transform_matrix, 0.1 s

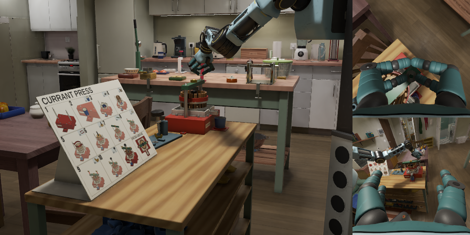R 307 -289 455, 51 84 -20, 81 -54 -22, 112, tips 19 -66 131, 19 66 131, -19 66 131, -19 -66 131. L 699 193 238, 54 0 -84, -1 -100 0, 0, tips 19 6 108, 19 -8 108, -19 -15 109, -19 15 109. Base. Camera -928 1065 424, 89 -41 -21, -42 -91 0
right matrix: 0.296 0.808 0.509 0.307 0.046 -0.544 0.838 -0.289 0.954 -0.224 -0.198 0.455; gripper: 0.112; thumb: 0.019 -0.066 0.131; index: 0.019 0.066 0.131; middle: -0.019 0.066 0.131; ring: -0.019 -0.066 0.131
left matrix: 0.844 -0.009 0.536 0.699 -0.009 -1.000 -0.003 0.193 0.536 -0.003 -0.844 0.238; gripper: 0.000; thumb: 0.019 0.006 0.108; index: 0.019 -0.008 0.108; middle: -0.019 -0.015 0.109; ring: -0.019 0.015 0.109
base: 0.000 0.000 0.000

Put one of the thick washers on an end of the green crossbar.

right matrix: 0.294 0.809 0.508 0.306 0.046 -0.543 0.838 -0.288 0.955 -0.223 -0.197 0.455
left matrix: 0.839 -0.009 0.544 0.703 -0.009 -1.000 -0.003 0.190 0.544 -0.002 -0.839 0.233; thumb: 0.019 0.006 0.109; index: 0.019 -0.006 0.108; middle: -0.019 -0.012 0.107; ring: -0.019 0.012 0.107
